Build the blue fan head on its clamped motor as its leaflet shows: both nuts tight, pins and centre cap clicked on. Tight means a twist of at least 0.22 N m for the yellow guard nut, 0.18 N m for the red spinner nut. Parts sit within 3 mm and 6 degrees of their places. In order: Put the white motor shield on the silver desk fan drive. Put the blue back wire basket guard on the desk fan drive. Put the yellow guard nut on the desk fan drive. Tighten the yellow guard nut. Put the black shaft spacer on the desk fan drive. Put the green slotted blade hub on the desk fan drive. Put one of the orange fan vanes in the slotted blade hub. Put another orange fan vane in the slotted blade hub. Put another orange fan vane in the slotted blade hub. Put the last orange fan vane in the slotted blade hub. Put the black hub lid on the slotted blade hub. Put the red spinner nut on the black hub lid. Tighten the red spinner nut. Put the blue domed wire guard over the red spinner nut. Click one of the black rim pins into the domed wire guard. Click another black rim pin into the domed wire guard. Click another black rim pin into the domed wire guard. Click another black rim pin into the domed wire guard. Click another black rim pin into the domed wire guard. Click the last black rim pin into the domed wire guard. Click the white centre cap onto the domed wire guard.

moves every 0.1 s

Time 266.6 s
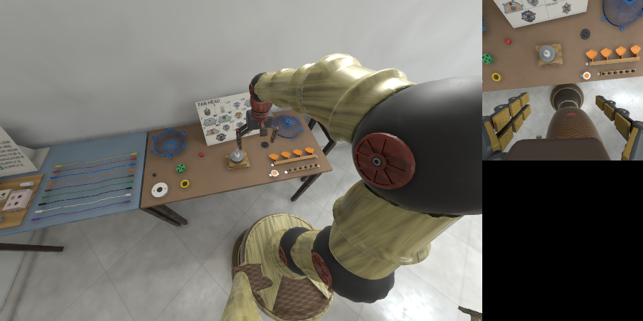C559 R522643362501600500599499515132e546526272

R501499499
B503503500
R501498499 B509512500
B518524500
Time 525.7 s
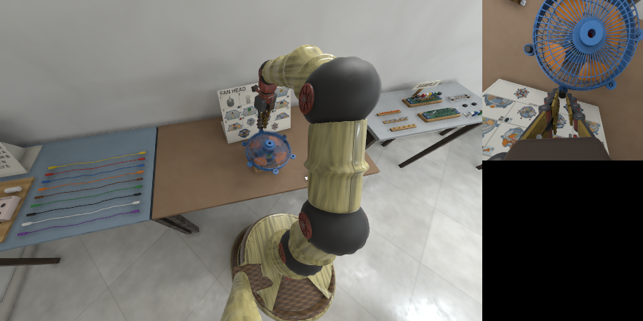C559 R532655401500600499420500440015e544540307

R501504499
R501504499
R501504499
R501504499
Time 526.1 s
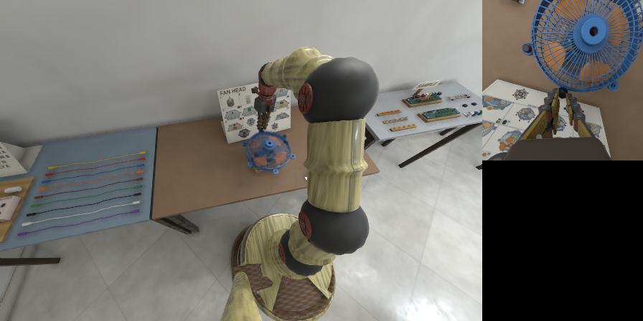C559 R532657401500600499420500440015e544541308

R501504499
R501505499
R501506499
R501507499
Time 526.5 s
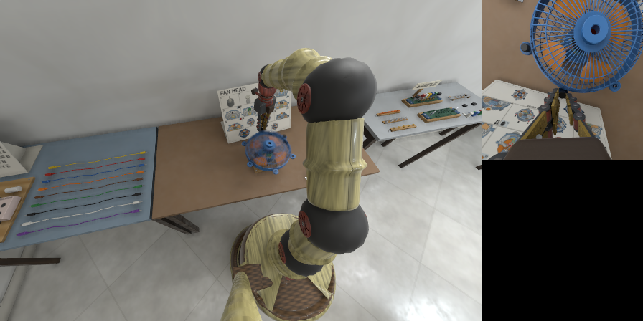C559 R532658402500600500420500440015e544541309

R501508499
R501509499
R501510499
hold
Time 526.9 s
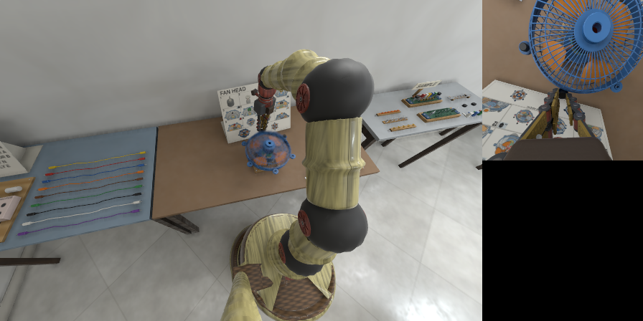C559 R532660402500600499420500440015e543542311

R501505499
R501503499
R501502499
R501500499
R501499499
R501499499501500500500
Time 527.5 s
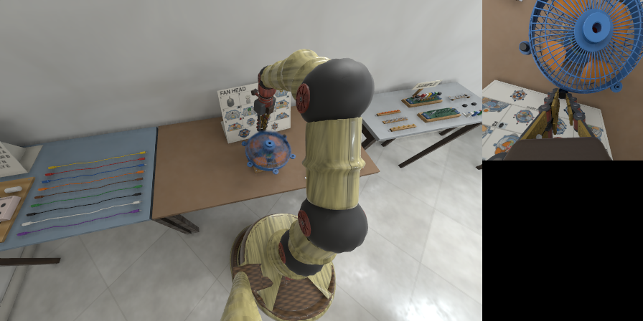C559 R532660402500600499420499440015e543542310

hold
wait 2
R501499499500500500510
R501499499500500500508
hold
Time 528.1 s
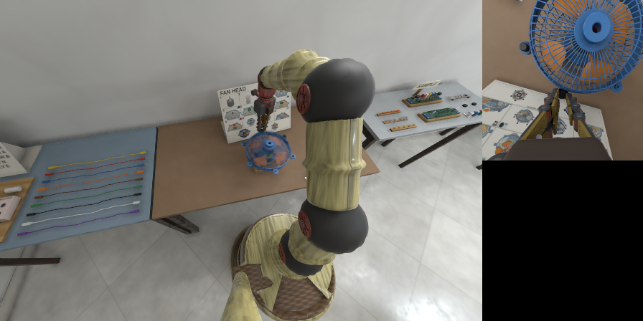C559 R532660401500600500420500440015e543541309

hold
hold
hold
hold
hold
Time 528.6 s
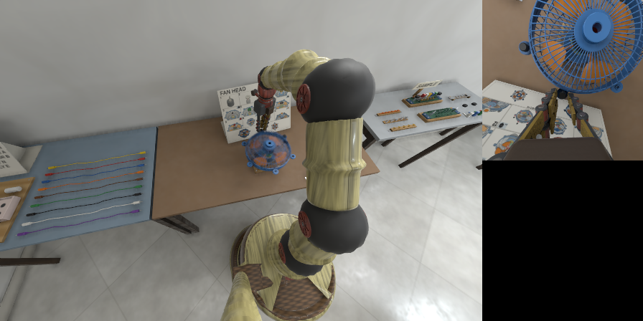C559 R532660401500600500420500440023e543541309

R501491499
R502483499500500500508
R505470498500499500500
R512463494500497500500
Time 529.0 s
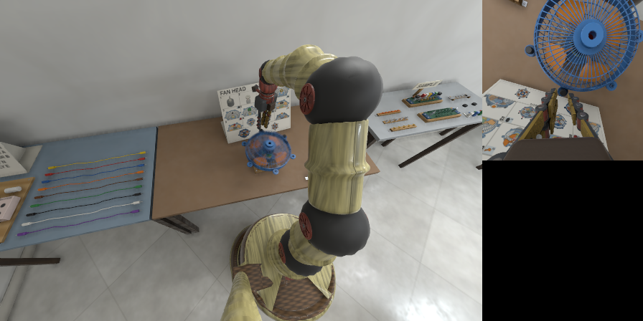C559 R533652401500600500421500439026e544540307

R528463488500492501500
R544472480500488500500
R560485474500484500500
R567496471500481500500
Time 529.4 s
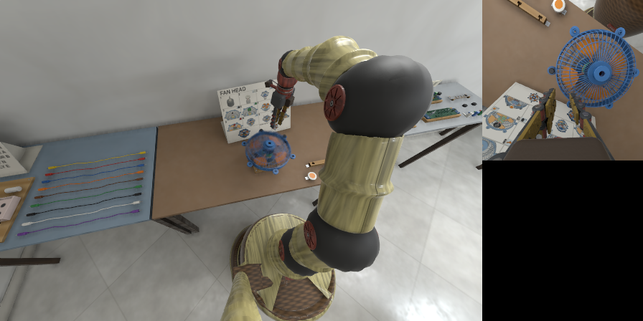C559 R551643393500600500433500426031e549534297

R571505470500478500500
R571509470500477499500
R570513470499476499500
R569517470499475498500
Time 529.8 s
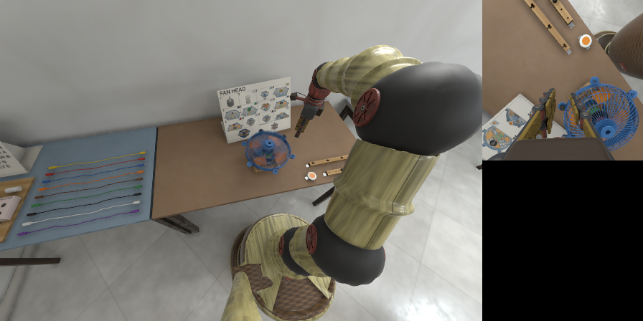C559 R579647382498600500460499409031e557533290

R568520470500474498500
R568521470500475498500
R567523470500476499500
R566525471500477499500
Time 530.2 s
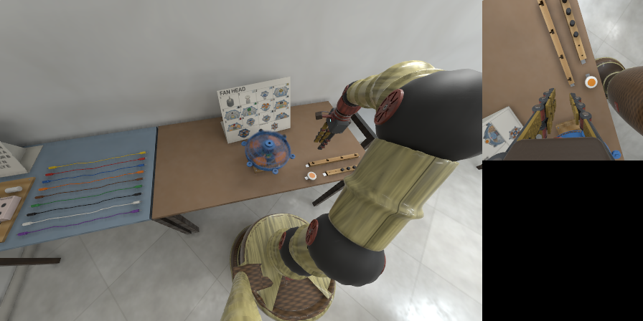C559 R605656370498600500493500400031e564534289

R565527471500479498500
R564529471500481498500
R561531473500484498500
R555531476500489498500
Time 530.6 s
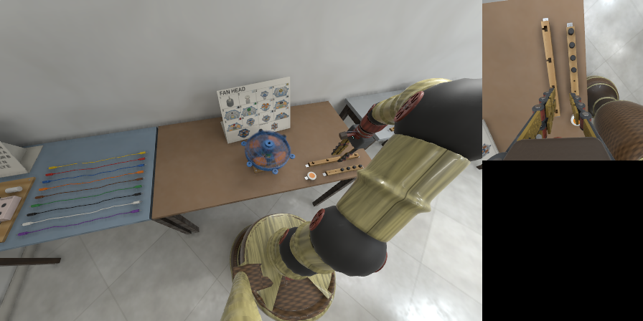C559 R630668360498600501517501402031e576538292

R542528480499494498500
R529524486
R517519492
R508515496
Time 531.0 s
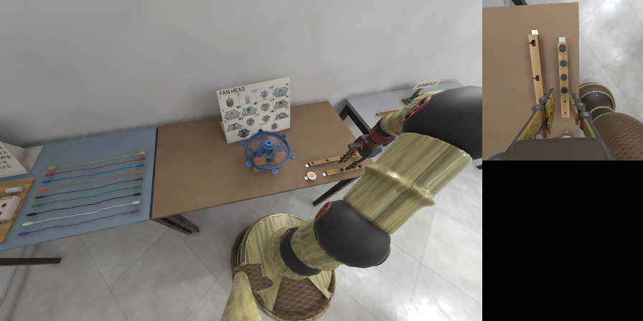C559 R641678355499600500520500402031e584543295

R503510497
R500506498
R499503499
hold
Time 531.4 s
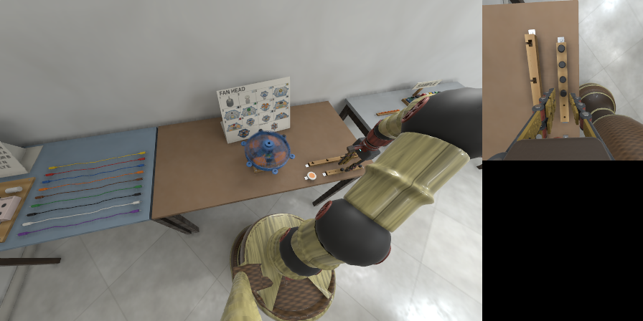C559 R641680355500600500520500402031e586544296

hold
R500498499
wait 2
R499498499
R497498499
hold
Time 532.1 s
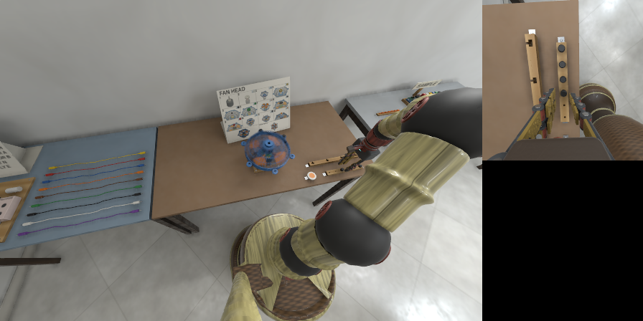C559 R641680355500600500520500402031e585544296

hold
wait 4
R498501498
R497504497
R497507496
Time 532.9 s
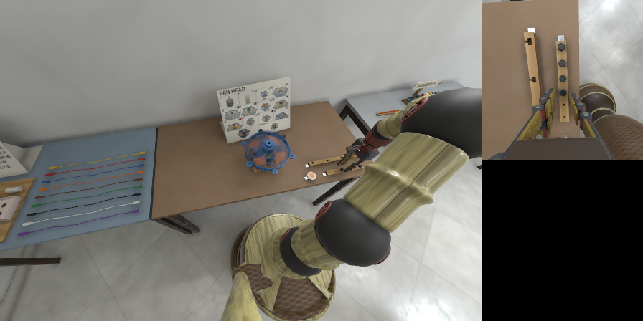C559 R640681354500600500520500402031e586545296

R497509497501500500500
R498509498
R498507498
R500504499
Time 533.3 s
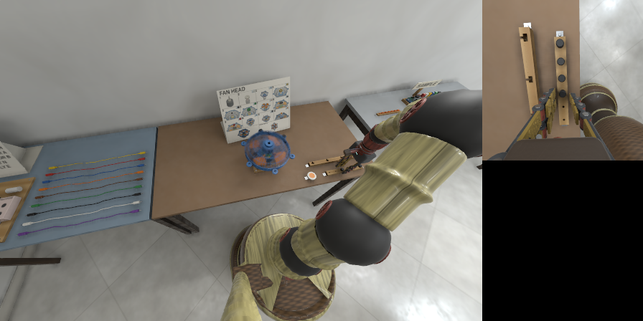C559 R640685354500600500520500402031e586546297

R499502499
hold
hold
R499498499500500500469
hold
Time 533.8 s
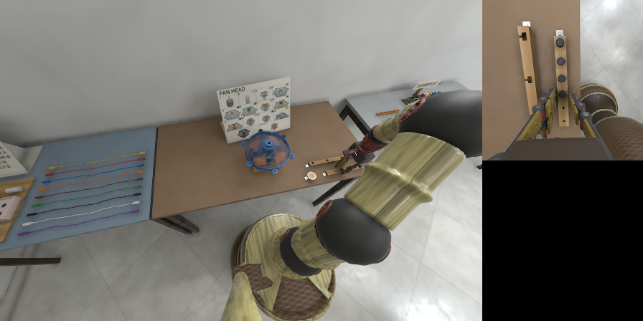C559 R640686354500600500520500402031e587546297

hold
hold
hold
hold
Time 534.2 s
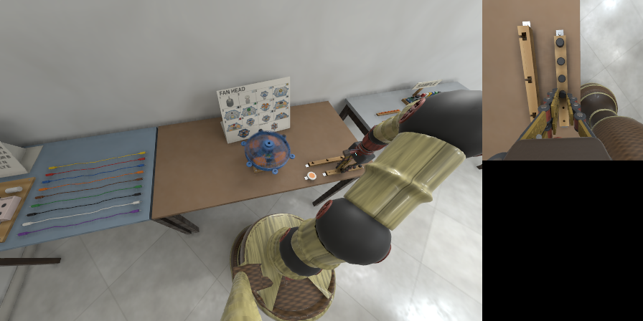C559 R640686354500600500520500402016e587546297

hold
hold
hold
hold
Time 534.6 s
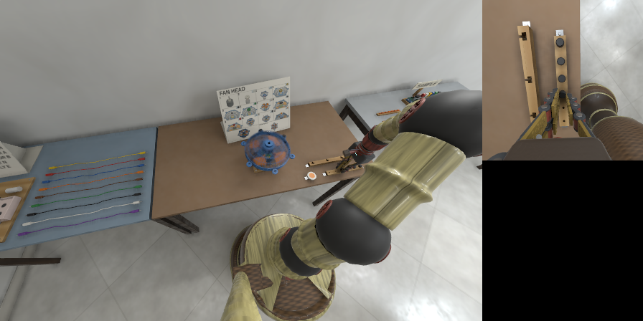C559 R640686354500600500520500402015e587546297

R500492499
R499484499
R493471500
R484461502
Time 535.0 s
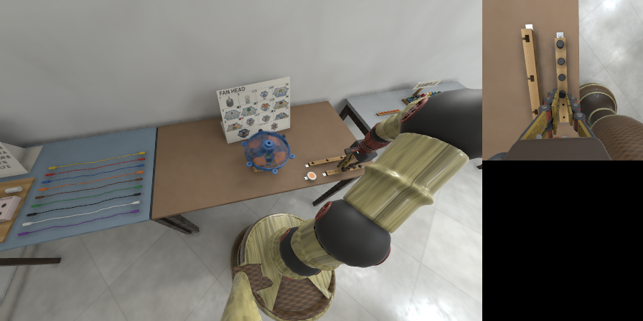C559 R639681354500600500520500402015e584544295

R468455505
R454454508
R443457510499501500500
R439460511500502501500
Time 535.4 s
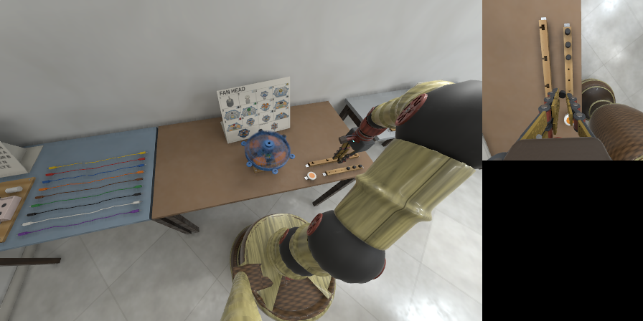C559 R623664357501600500520500402015e571536287

R436466511
R436468511500501502500
R434470511
R433472512500502502500
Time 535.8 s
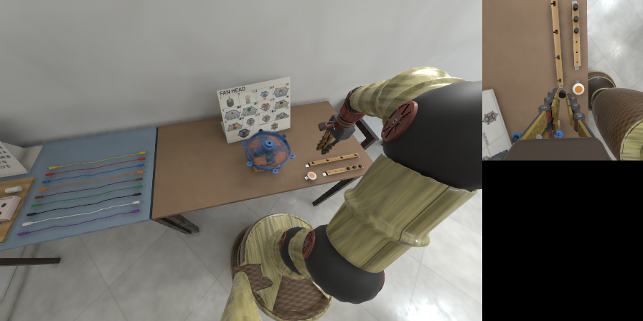C559 R598651362501600500518500402015e559531279

R432475512500502502500
R432476512500502502500
R431478512
R430480512500502502500
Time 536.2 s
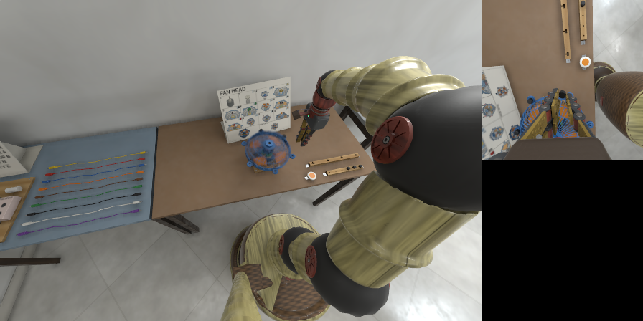C559 R572642367501600500516500401015e553529273

R430483512
R430486513
R429489513500501502500
R429492513
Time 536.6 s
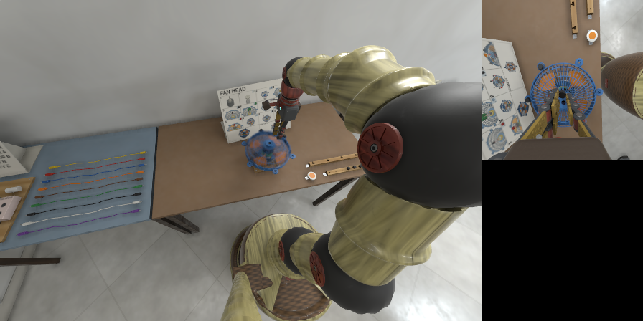C559 R544636372501600500514500401015e549528275

R429499512500502501500
R431506512
R438517511500501502500
R449525509
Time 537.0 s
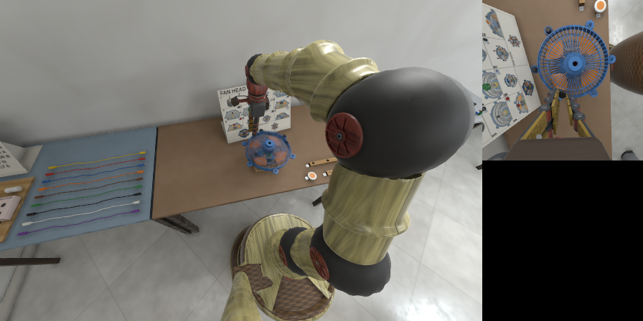C559 R517638377502600500512500401015e543530283

R467529505
R482527503
R494522501
R499517500
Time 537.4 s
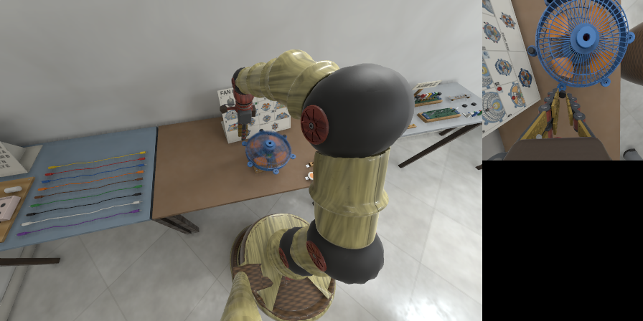C559 R508649379500600500512500401015e539533290

R500510500
R500506499
R500502499
hold
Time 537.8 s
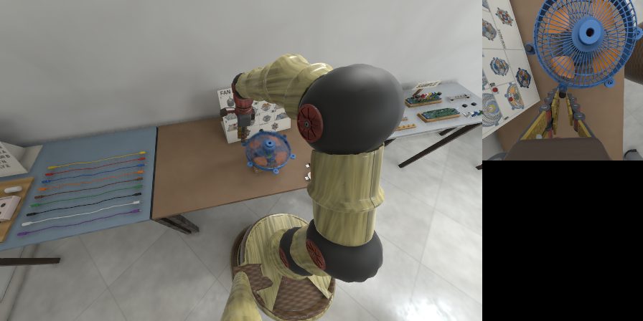C559 R508653379500600500512500401015e538534291

R502499499
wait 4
R502499499
hold
hold
hold
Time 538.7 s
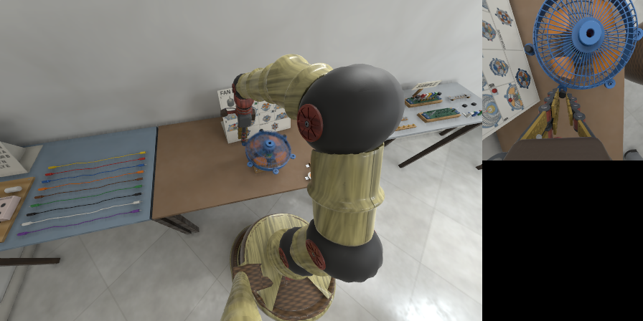C559 R508653379500600500512500401015e538534291

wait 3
R502499500
R502500500
R502501500
R501503500
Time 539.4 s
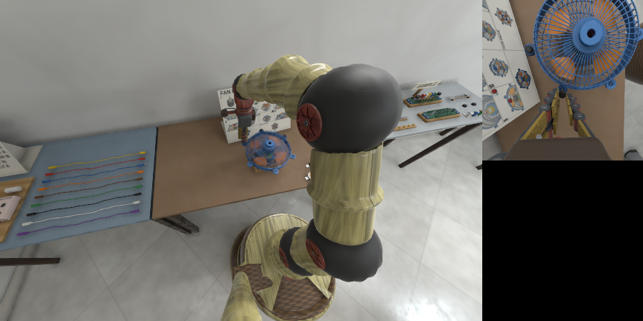C559 R508654379500600500512500401015e538534292

R501504500
R501504499
R501503499
R501503499
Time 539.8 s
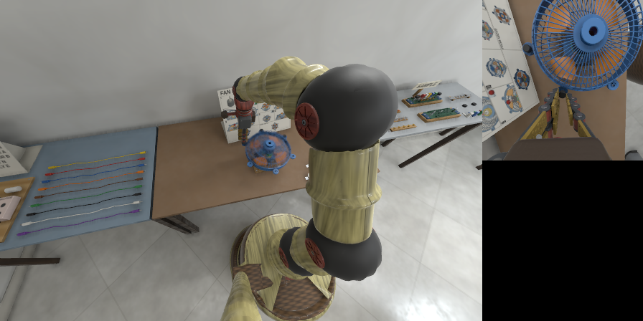C559 R508656379500600500512500401015e538535293

R501503499
R501504499
R501504499
R502504499
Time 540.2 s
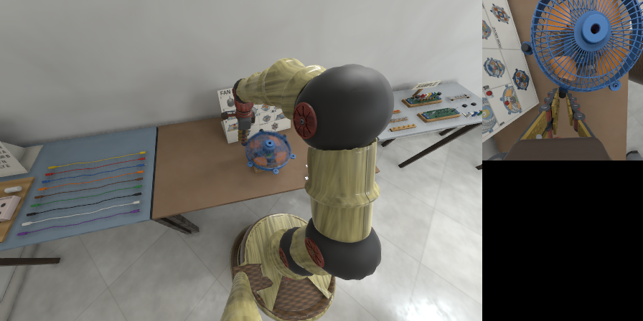C559 R508658380500600500512500401015e538535294

R502505499
R502506499
R502507499
R502509499
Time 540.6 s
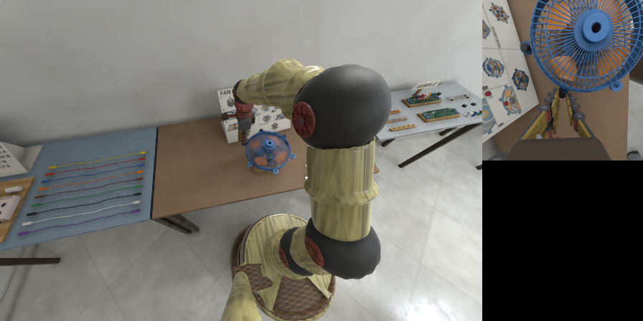C559 R508659380500600500512500401015e538536295

R502509499
hold
R502504499
R502503499
R502501499
R502499499
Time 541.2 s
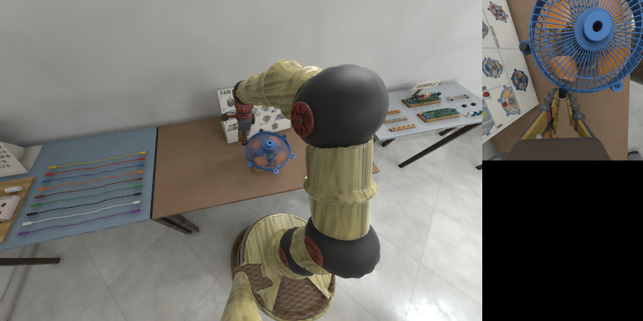C559 R508659380500600500512500401015e537536295

R502498499
hold
hold
R502498499500500500510
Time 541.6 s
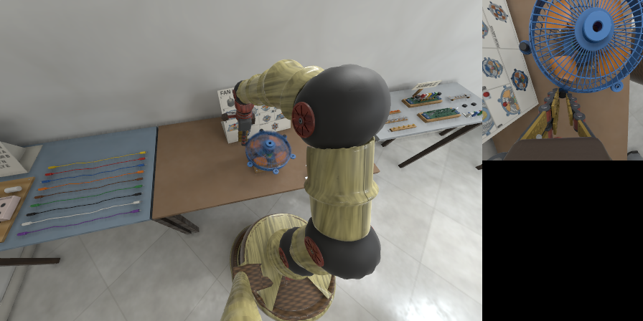C559 R508659379500600500512500401015e538536294

R502498499500500500508
hold
hold
hold
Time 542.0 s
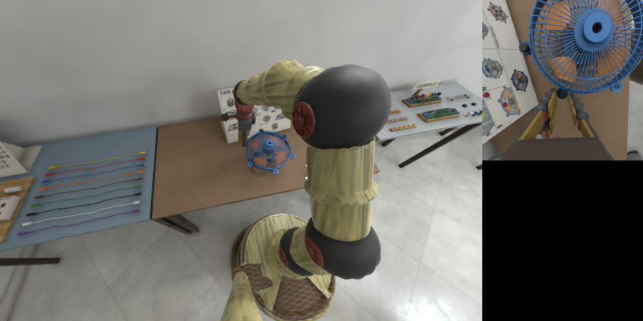C559 R508659379500600500512500401025e538536294

hold
hold
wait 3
R501492499
R501483499500500500508
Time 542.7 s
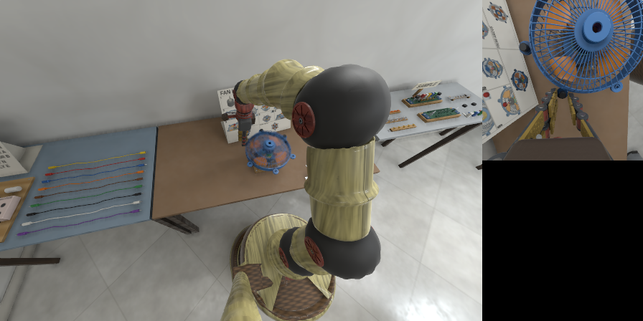C559 R508659379500600500512500401023e538535294

R504469499
R511460497
R527458495500499500500
R544464493
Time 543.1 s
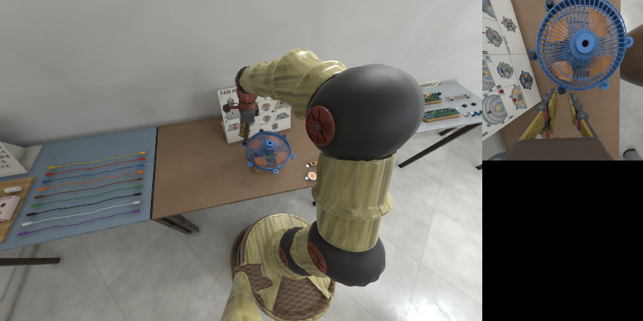C559 R513645379500600500513500401025e541532287

R560476490500499500500
R569487489
R574497488500499499500
R575503488
